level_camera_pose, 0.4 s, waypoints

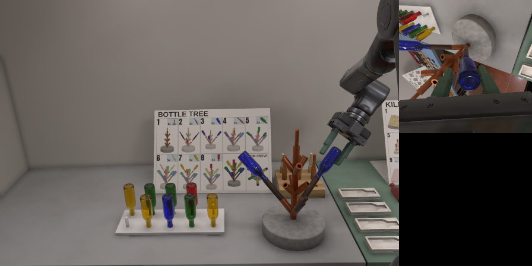R 359 505 1027, -60 71 -35, 79 61 -12, 46. Base. Camera 712, -2 37 93, 100 5 0
R590626507440571465579561488046 B500500500

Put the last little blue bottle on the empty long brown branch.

R592623508439571465578561488050
